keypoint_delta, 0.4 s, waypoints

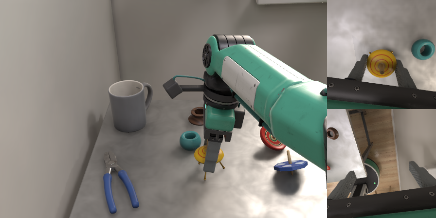R 158 281 1092, 0 100 0, 7 0 100, 110. L 56 517 691, -17 99 1, 7 0 100, 55. Camera 555, -3 51 86, 100 6 0

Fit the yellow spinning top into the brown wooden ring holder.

R500500500500500500500500500 L498457525499500494500500506
